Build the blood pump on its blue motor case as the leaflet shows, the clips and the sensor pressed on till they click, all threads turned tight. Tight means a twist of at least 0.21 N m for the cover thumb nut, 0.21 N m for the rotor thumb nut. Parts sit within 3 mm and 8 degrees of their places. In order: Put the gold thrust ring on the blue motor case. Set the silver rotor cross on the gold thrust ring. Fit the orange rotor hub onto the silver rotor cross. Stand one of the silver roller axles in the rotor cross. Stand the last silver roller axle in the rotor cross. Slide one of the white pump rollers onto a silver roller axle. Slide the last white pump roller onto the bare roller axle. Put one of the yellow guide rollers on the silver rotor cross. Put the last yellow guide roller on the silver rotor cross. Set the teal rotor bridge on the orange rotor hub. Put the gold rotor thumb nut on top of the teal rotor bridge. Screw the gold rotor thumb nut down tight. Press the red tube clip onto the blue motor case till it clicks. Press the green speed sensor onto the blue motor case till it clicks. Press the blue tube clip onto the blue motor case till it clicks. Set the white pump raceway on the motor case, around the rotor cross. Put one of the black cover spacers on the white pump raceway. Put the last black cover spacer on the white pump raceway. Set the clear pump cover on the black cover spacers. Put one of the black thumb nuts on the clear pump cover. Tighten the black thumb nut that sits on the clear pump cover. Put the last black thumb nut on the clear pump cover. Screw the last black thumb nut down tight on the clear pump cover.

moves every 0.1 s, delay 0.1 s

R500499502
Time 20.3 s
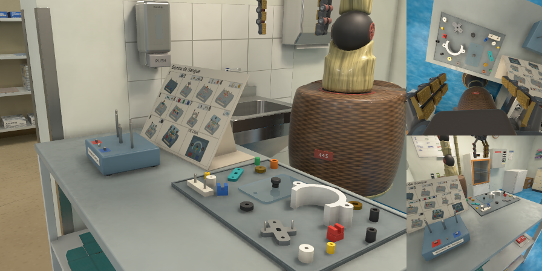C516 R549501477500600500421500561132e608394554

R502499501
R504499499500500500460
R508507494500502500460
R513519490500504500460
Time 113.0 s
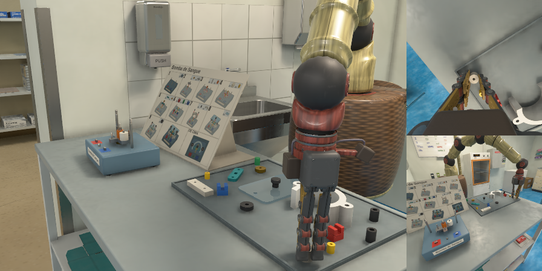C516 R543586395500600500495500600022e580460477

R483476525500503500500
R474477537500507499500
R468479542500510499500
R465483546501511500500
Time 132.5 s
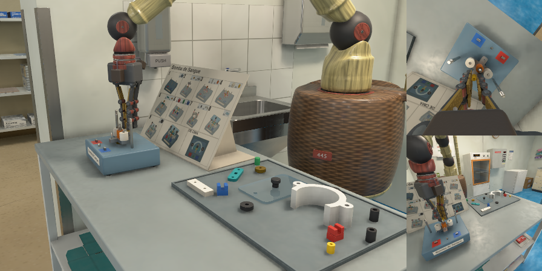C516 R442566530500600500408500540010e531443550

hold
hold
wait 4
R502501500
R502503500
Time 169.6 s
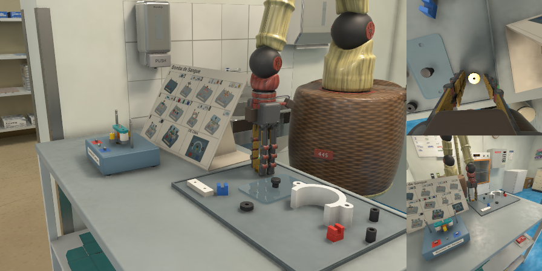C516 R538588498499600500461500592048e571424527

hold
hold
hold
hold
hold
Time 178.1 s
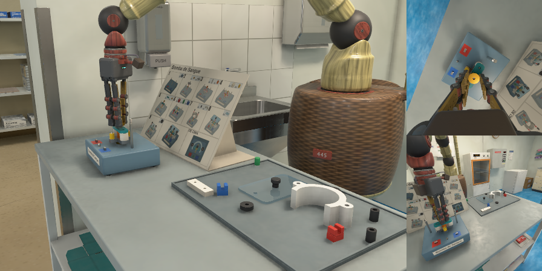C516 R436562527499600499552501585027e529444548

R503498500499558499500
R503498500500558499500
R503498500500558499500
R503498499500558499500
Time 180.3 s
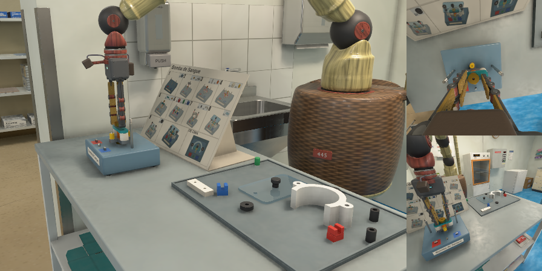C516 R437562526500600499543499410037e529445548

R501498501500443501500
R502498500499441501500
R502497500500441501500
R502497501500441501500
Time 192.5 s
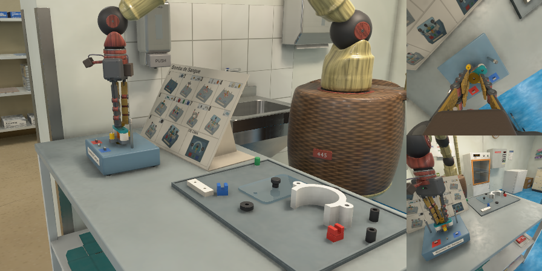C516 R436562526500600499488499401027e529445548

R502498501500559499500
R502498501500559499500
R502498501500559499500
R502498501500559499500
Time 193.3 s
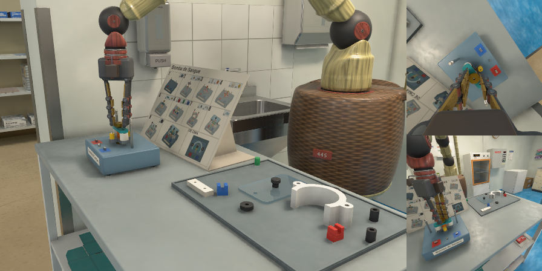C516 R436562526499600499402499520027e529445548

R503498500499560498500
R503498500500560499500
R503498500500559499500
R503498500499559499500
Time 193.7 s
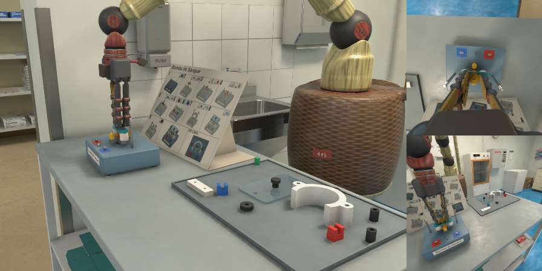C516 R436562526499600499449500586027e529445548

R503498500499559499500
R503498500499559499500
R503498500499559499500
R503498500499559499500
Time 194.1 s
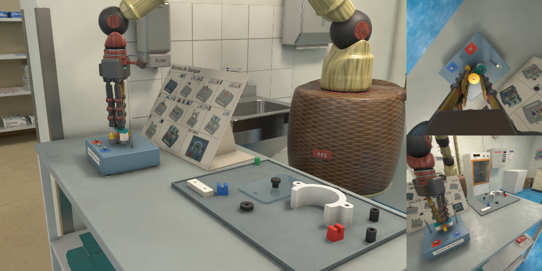C516 R436562527499600500529501596027e529445548

R503498499499559499500
R502498499499560499500
R502498499499560499500
R502498499500559499500
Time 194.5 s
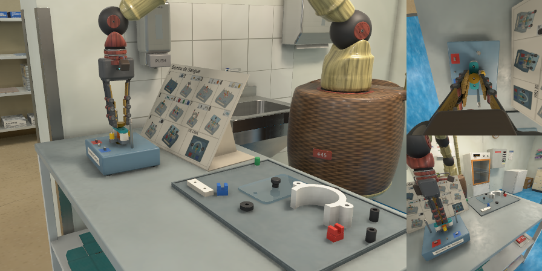C516 R437562527500600499591501542027e529445548

R502498500500559499500
R502498500500559499500
R502498500499559499500
R502498500499559499500
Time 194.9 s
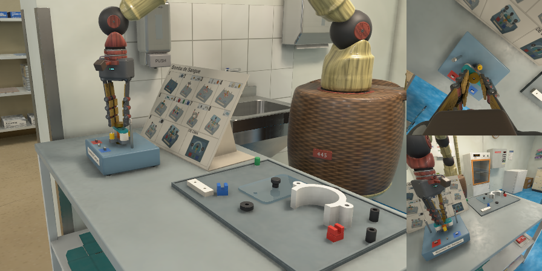C516 R437562526499600499592500461027e529445548

R502498500499556499500
R502498500500536499500
R502498500500515499500
hold
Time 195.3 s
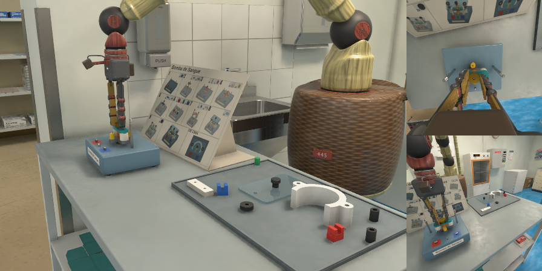C516 R437562526499600499544500410027e529445548

hold
R502498500499500500510
hold
hold
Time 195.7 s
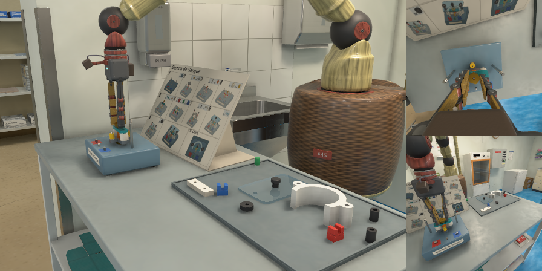C516 R437562526499600499541499409027e529445548

hold
hold
hold
hold
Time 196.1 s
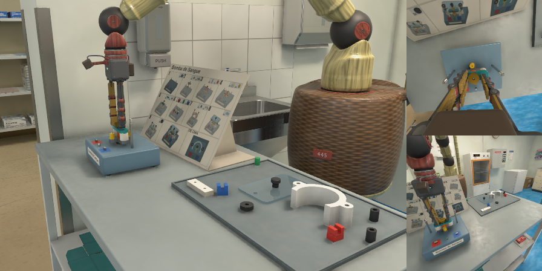C516 R437563526500600499541499409037e529445548

hold
R502497501500496500500
R502497501500476500500
R502498500500455500500
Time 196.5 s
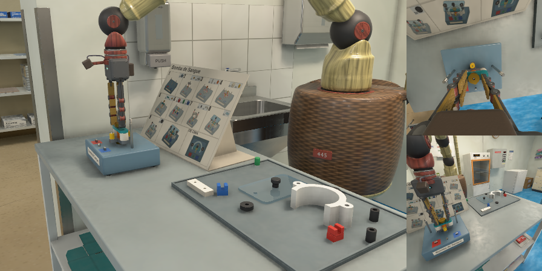C516 R437562526500600499546499411037e529445548

R501498500500444501500
R502498500500441501500
R502498501500441501500
R502498501500441501500
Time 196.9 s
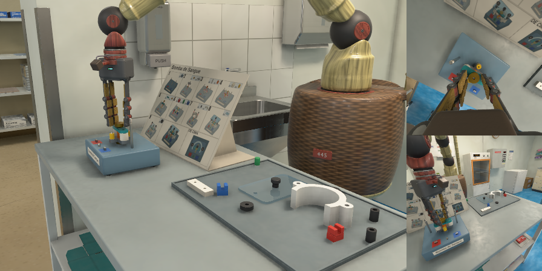C516 R437562526500600499595500469037e529445548

R501498501500441501500
R502498500500441501500
R502498500500441501500
R502498500500441501500
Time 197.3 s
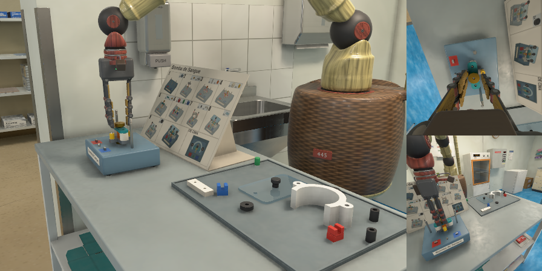C516 R437562526500600499587501550037e529445548

R501498501500441501500
R501498501500441501500
R501498500500441501500
R502498500500441501500
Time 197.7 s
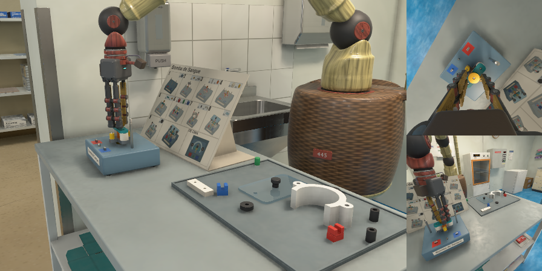C516 R437562526500600499531501595037e529445548

R502498500500441501500
R501497500500441501500
R501497500500441501500
R501498500500441501500
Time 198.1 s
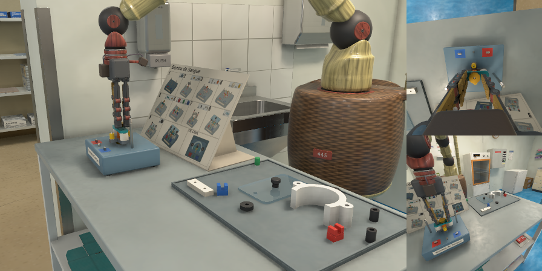C516 R436562526500600499442501581037e529445548

R502499500500441501500
R502498500500441501500
R502498500500440501500
R502498500500440501500
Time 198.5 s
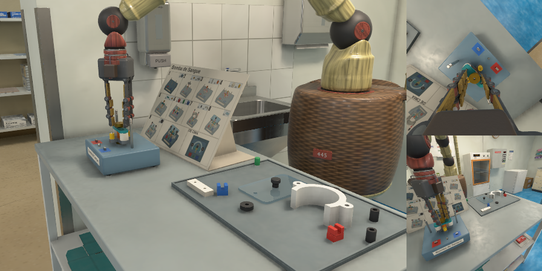C516 R436562526500600498401500512037e529445548

R502498500500441501500
R502498500500441501500
R502498500500441501500
R502498500500441501500
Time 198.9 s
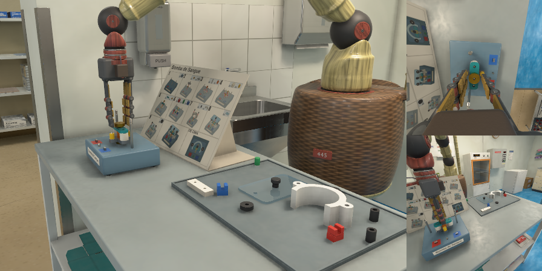C516 R437562526500600499425499434037e529446548

R502498501500441501500
R502498501500445501500
R502498501500464501500
hold
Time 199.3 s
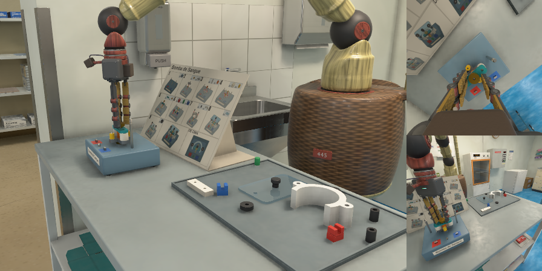C516 R437562526500600499494499400037e529446548

hold
R501497500500500500480
hold
hold
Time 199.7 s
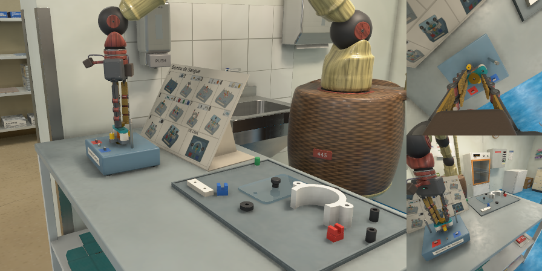C516 R437562526500600499500499400037e529445548

hold
hold
hold
hold
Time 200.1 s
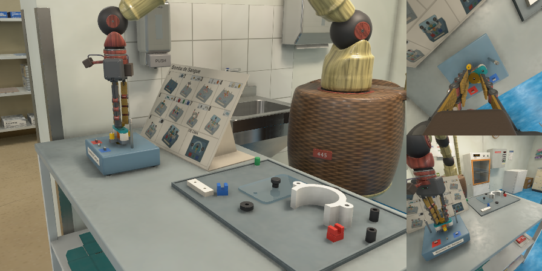C516 R437562526500600499500499400028e529446548

hold
hold
hold
R502498500499504500500
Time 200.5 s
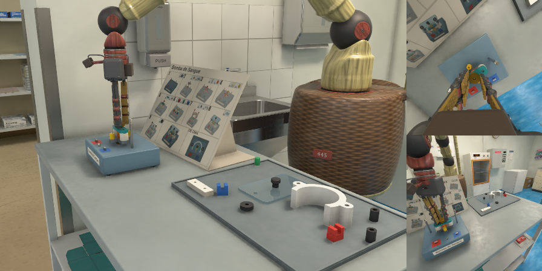C516 R437562526500600499500499400027e529446548

R502498500500523500500
R502498500500545500500
R502498500499557500500
R502498500500559499500
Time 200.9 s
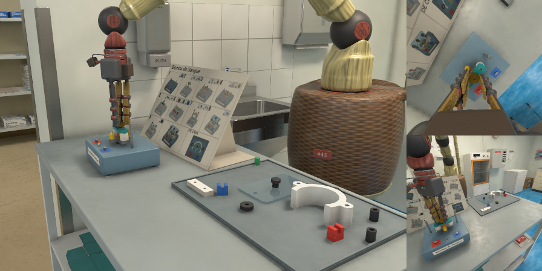C516 R437562526500600499459499409027e529445548

R502498500499559499500
R502498500499559499500
R502498500500559499500
R502498501500559499500
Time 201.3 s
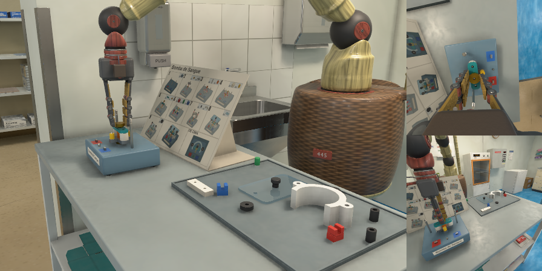C516 R436562526499600499405499468027e529445548

R502498501500559499500
R502498501500559499500
R502498501499559498500
R502498501499560498500
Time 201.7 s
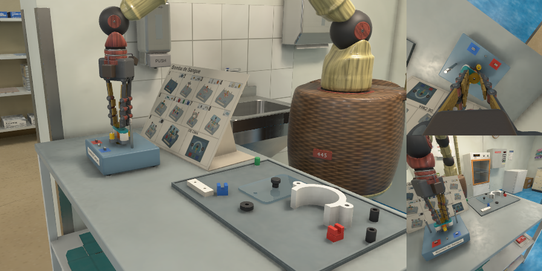C516 R436562526499600499413499549027e529445548

R503498501499560498500
R503498501500559499500
R503498501500559499500
R503498501499559499500
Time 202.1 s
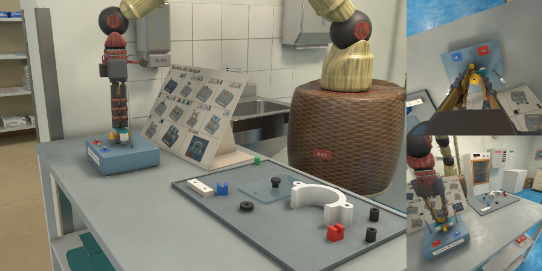C516 R436562526499600499478500598027e529445548

R503498500499559499500
R503498500499559499500
R503498500499559499500
R503498500499560499500
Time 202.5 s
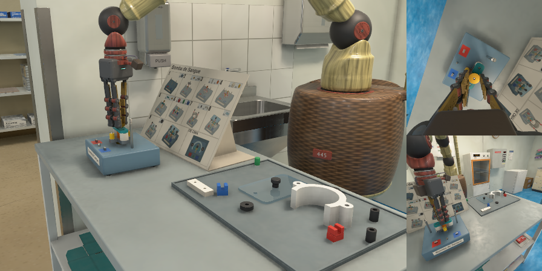C516 R436562526499600500557501582027e529445548

R503498500499560499500
R503498500499559499500
R503498500499559498500
R503498499499559498500
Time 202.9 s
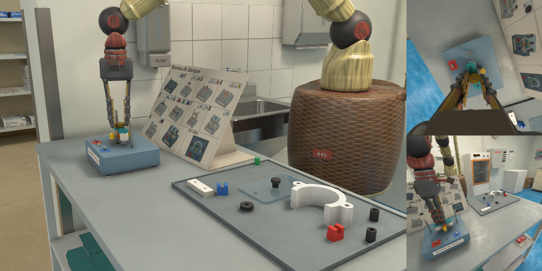C516 R436562527499600499599501512027e529445548

R503498499500559498500
R503498499500559499500
R502498499500559499500
R502498499499556499500
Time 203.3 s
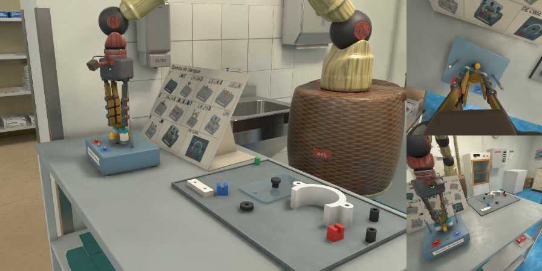C516 R436562527499600499576500435027e529445548

R502498499499536499500
R502498499499515499500
hold
hold
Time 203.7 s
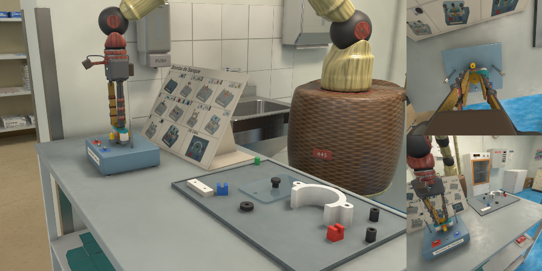C516 R437562526500600499541500409027e529445548

R502498499499499500510
hold
hold
hold
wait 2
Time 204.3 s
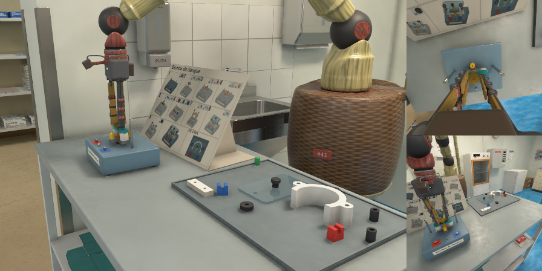C516 R437562526500600499542499409029e529445548

R501498501500496500500
R501498501500477500500
R502498501500456500500
R502498501500444501500
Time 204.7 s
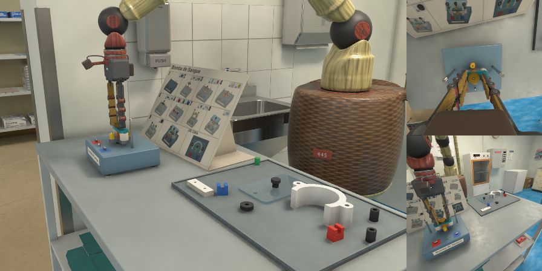C516 R437563526500600499552499415037e529445548

R502498500500441501500
R502498500500440501500
R502498500500441501500
R502498501500441501500
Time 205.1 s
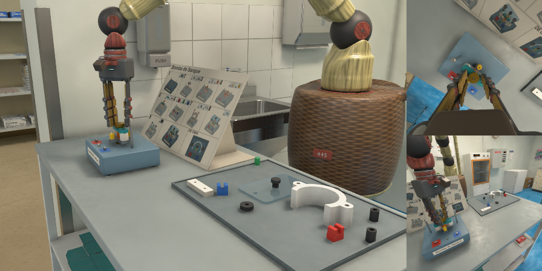C516 R437563526500600499598500479037e529445548

R501498501500441501500
R501498501500441501500
R501498500500441501500
R502497500500441501500
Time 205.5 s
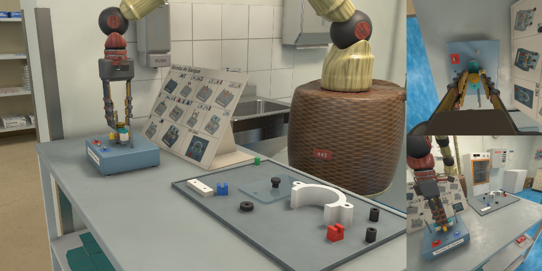C516 R437563526500600499581501559037e529445548

R502497500500441501500
R502498501500441501500
R501498501500441501500
R501498500500441501500
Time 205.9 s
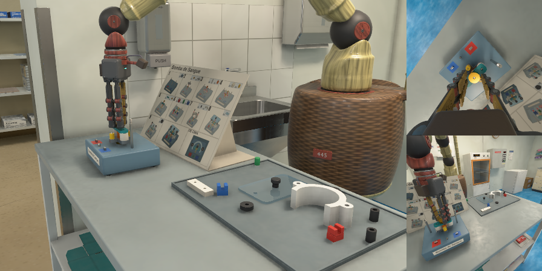C516 R437562526499600499521501598037e529445548

R501498500501441501500
R502498500501441501500
R502498500500441501500
R501498500500441501500
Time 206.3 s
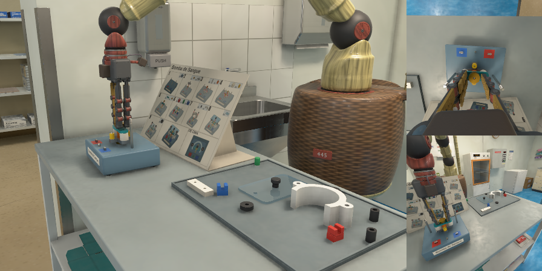C516 R437563526499600499434500575037e529445548

R501498500500445501500
R501498500500464500500
R502498500500485500500
hold
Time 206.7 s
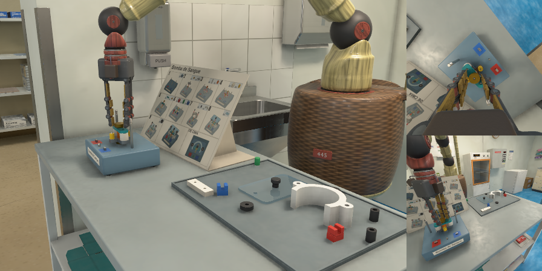C516 R436563526500600499401500513037e529446548

R503498500500500500480
hold
hold
R501498501
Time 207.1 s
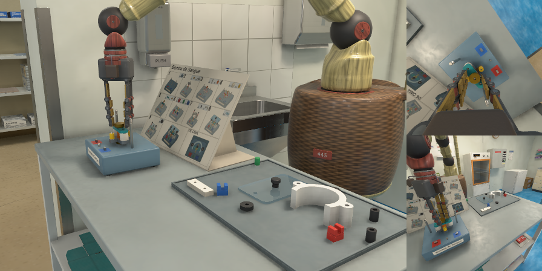C516 R437563526500600499401500510037e529446548

hold
hold
hold
hold
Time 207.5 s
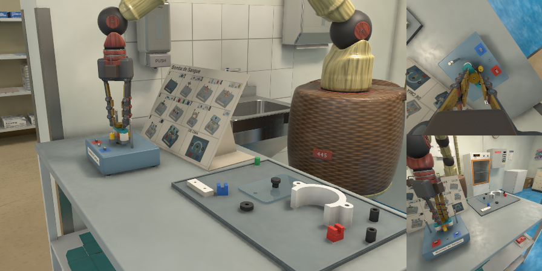C516 R436563526500600499401500510028e529446548

R503498500500504500500
R503498500500521500500
R503498500500541500500
R503498500500552499500
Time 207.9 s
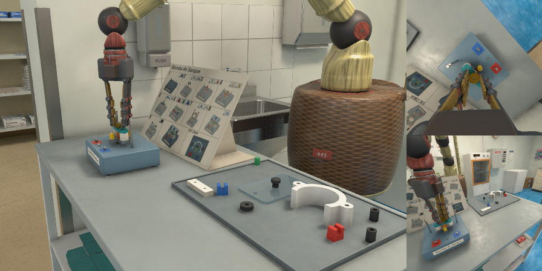C516 R436563526499600499404500529027e529445548

R503498500500554499500
R503498500500554499500
R503498500500554499500
R503498500499555499500
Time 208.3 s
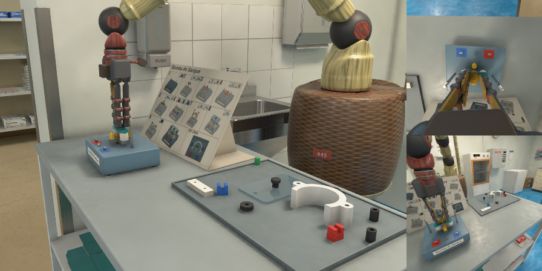C516 R436563526499600499450500586027e529445548

R503498500499555499500
R503498500499555499500
R503498500499554499500
R502498500499554499500
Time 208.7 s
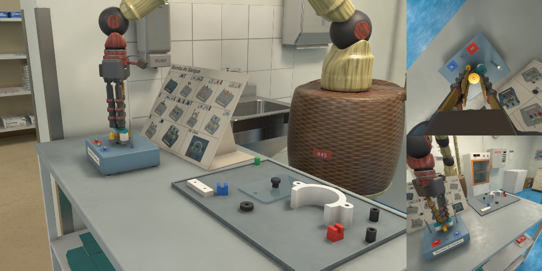C516 R436563527499600499523501597027e529445548

R502498500499554499500
R502498500500555499500
R502498500500555499500
R502498500500554499500
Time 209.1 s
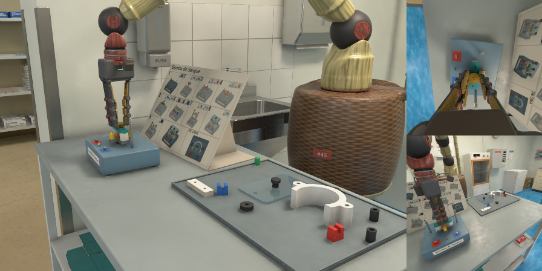C516 R437563526500600499584501554027e529445548

R502498500500554499500
R502498500500554499500
R502498500500554499500
R502498500500554499500
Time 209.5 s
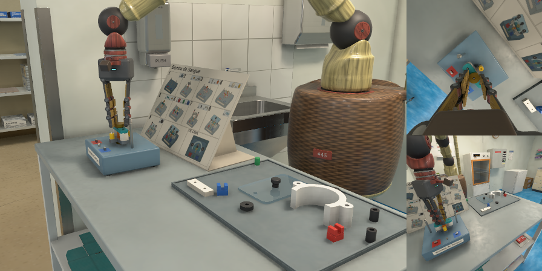C516 R437563526500600499598500481027e529445548

R502498500500550499500
R503498501500533499500
R504498501500514500500
hold
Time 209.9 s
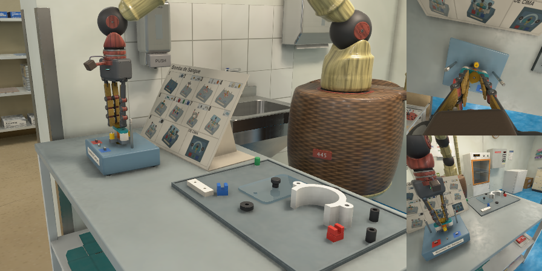C516 R436563526500600499574499433027e529445548

R504498501
R504498501500502499500
R504498501500508499500
R504498501500513499500
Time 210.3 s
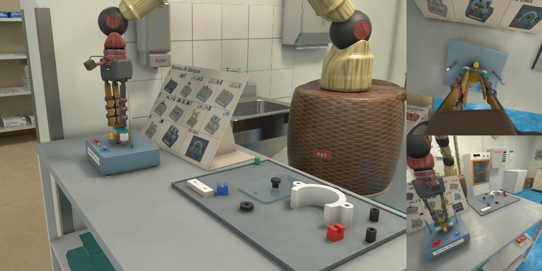C516 R436563526499600499572500430027e529445548

R504498501500510499500
R504498501500505499500
hold
hold
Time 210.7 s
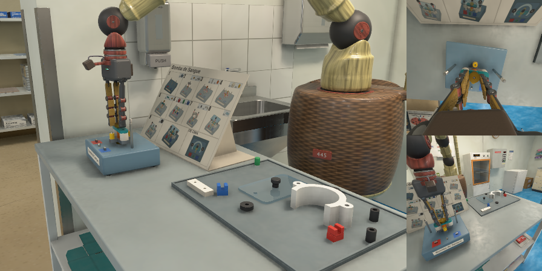C516 R436563526499600499564499423027e529445548

R504498501500501499515
hold
hold
hold
hold
